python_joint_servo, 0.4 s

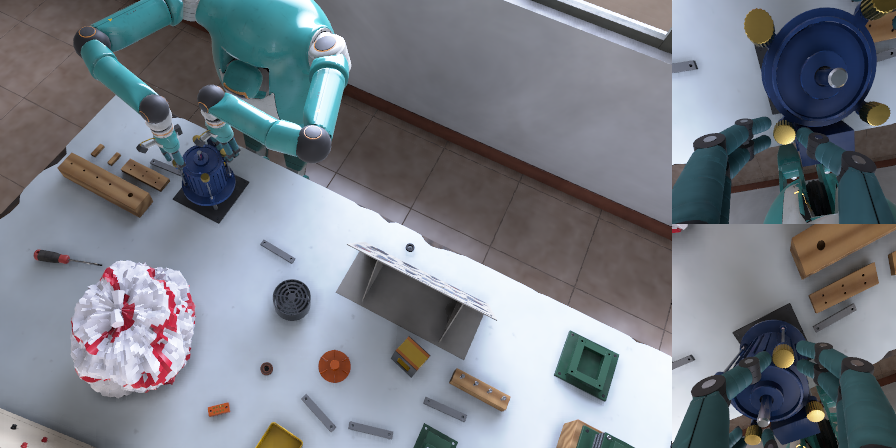R joints 99 44 -72 100 -86 91 10, 444 -52 206, -1 -1 -100, -40 -92 1, 27, tips 0 -23 146, 12 22 146, -12 22 147. L joints 99 48 -73 122 -84 87 -10, 343 50 203, -1 -1 -100, -26 -97 1, 27, tips 0 23 146, 12 -22 146, -12 -22 147. Torso joints 468. Base. Camera 1022 740 1529, -42 -19 -89, -48 88 4
right.servo_j([1.720, 0.766, -1.257, 1.745, -1.492, 1.586, 0.182])
right.gripper.move(0.027)
right.move_thumb(0.000, -0.023, 0.146)
right.move_index(0.012, 0.022, 0.146)
right.move_middle(-0.012, 0.022, 0.147)
left.servo_j([1.736, 0.830, -1.271, 2.123, -1.466, 1.520, -0.168])
left.gripper.move(0.027)
left.move_thumb(0.000, 0.023, 0.146)
left.move_index(0.012, -0.022, 0.146)
left.move_middle(-0.012, -0.022, 0.147)
torso.move(0.468)
base.move(0.000, 0.000, 0.000)

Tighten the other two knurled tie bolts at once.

right.servo_j([1.703, 0.758, -1.233, 1.745, -1.508, 1.609, -0.712])
right.move_thumb(0.000, -0.022, 0.145)
right.move_index(0.012, 0.021, 0.146)
right.move_middle(-0.012, 0.021, 0.147)
left.servo_j([1.766, 0.839, -1.304, 2.126, -1.453, 1.490, 0.727])
left.move_index(0.012, -0.021, 0.146)
